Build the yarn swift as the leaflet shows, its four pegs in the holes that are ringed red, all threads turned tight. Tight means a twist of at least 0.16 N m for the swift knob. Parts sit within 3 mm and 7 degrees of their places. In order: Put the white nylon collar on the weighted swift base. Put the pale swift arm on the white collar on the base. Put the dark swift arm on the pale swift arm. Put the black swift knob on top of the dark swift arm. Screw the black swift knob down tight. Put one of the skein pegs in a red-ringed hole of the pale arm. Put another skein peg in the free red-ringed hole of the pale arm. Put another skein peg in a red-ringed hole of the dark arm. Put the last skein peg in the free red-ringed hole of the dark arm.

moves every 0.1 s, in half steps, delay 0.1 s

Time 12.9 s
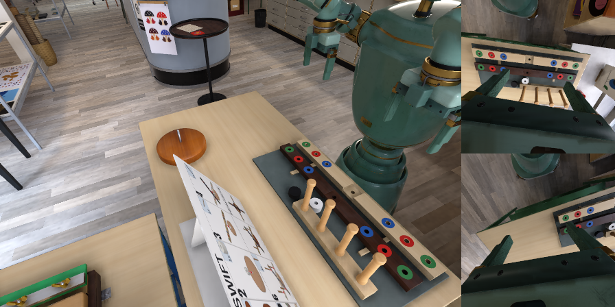C543 R564599446500600500530500405110e556548517 L591595354501600500530500405110e654560325

hold
L501500501 B501500501
B503500505
B507500511
B510501516
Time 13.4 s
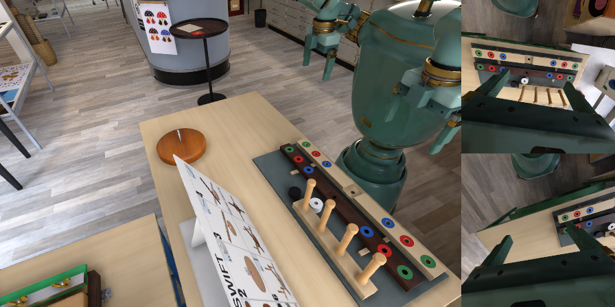C543 R563599444500600500531500405110e554548515 L592595353501600500532500405110e655560324

B513501520
R503498500 B516501525
R501498501 L500498500 B519501530
B521502533
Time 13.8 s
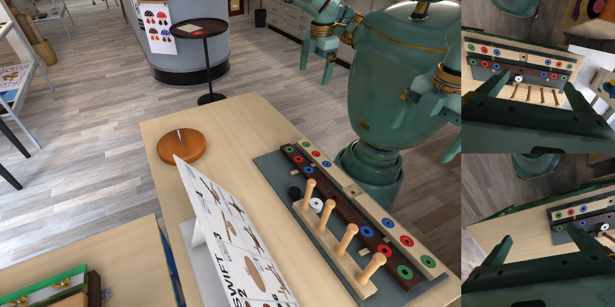C543 R559599435500600500538500408110e545548504 L594595345501600500539500408110e659560321

B523502536
B524502538
B525502540
B526502540
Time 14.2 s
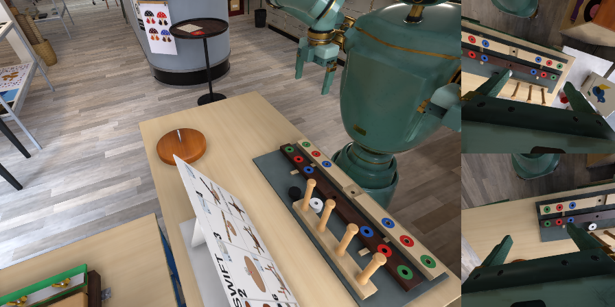C543 R553599419500600500548500412110e532548487 L598595333501600500549500413110e665560317

B527502541
B526503540
B525503539
B523502537
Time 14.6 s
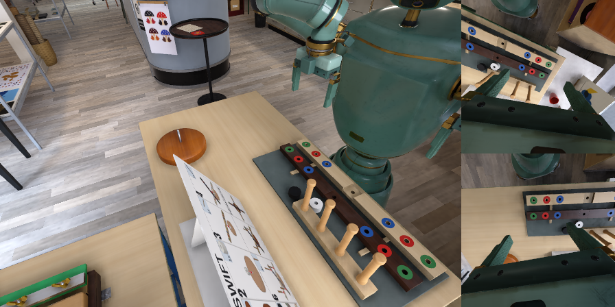C543 R549599401500600500558500419110e520548466 L603595322501600500558500419110e672560314

B522501534
B520501531
B517501527
B514501523
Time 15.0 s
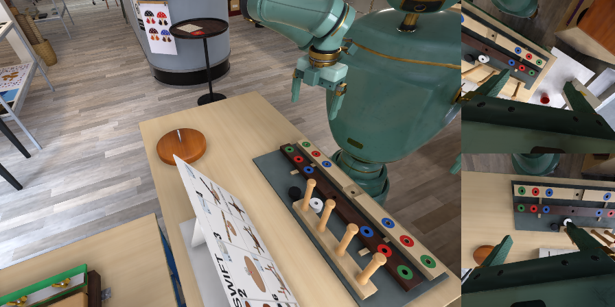C543 R548599387500600500565500424110e512548449 L609595313501600500566500425110e678560312

B512501518
B509501513
B505501507
hold
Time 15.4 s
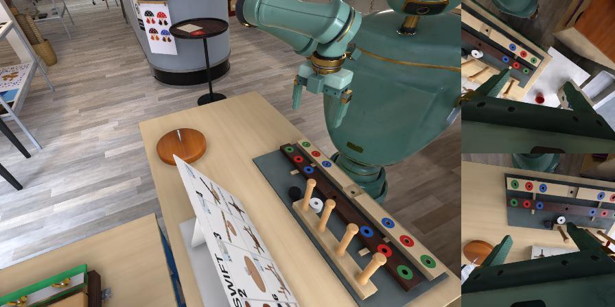C543 R547599381500600500568500427110e510548442 L611595309501600500569500427110e681560311

hold
hold
hold
hold
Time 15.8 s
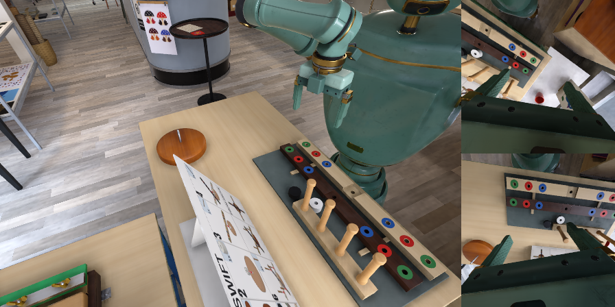C543 R547599381500600500568500427110e510548442 L612595309501600500569500427110e681560311

hold
R511508485495506506460
R520522467489514512460
R522542441487520518460
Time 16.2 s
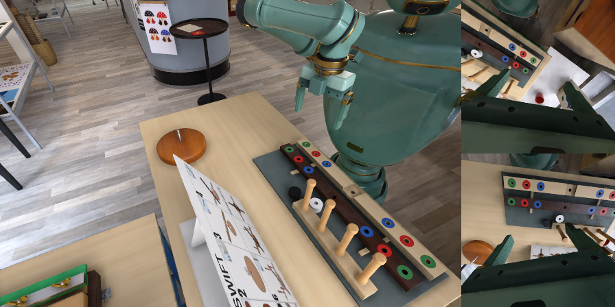C543 R549601378496600496565500424074e511548438 L612595310501600500569500427110e681560311

R514558423485520519479
R508572418485520519500
R501580422487518518500
R496586431488516516500
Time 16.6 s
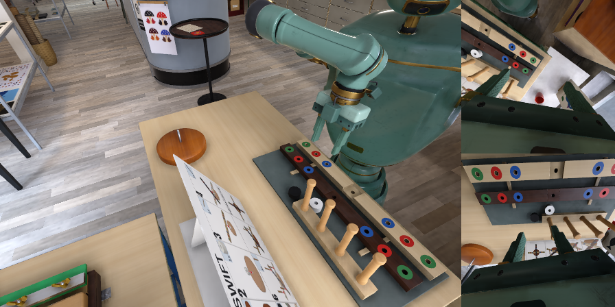C543 R551616361481598489553501415053e518553423 L612595309501600500569500427110e681560311

R495592441489514515500
R491594454491510513500
R490594466492508512500
R489582479495506509500
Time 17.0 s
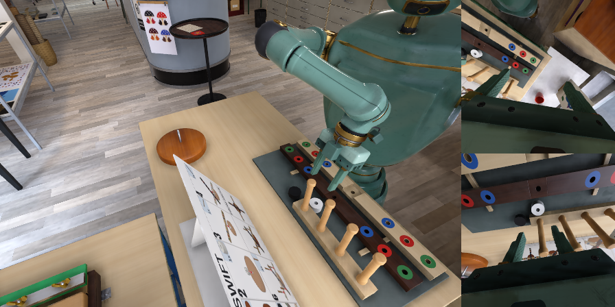C543 R549635351471595486545500411053e522563412 L612595309501600500569500427110e681560311

R491566489496504504500
R493536496
R497512500499500501500
hold
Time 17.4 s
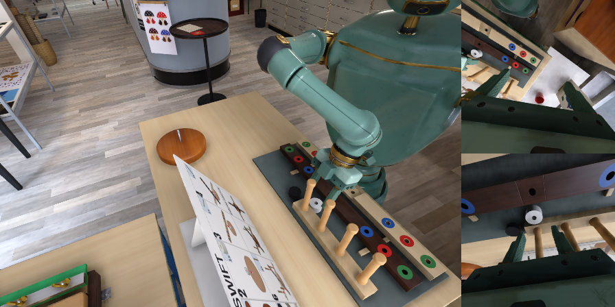C543 R548644349469594485544500410053e523569410 L612595309501600500569500427110e681560311

hold
R505522507
R509540511e496530496
R507532510
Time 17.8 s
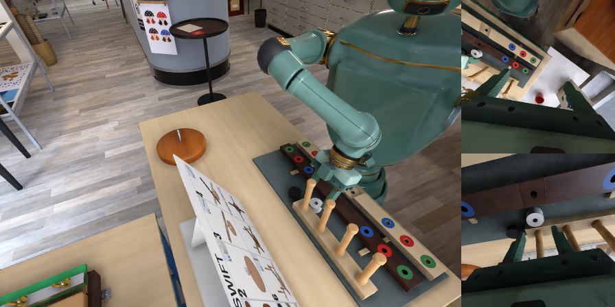C543 R549649350469594485544500410053e523572409 L612595309501600500569500427110e681560311

hold
hold
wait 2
R501500501
R500504500
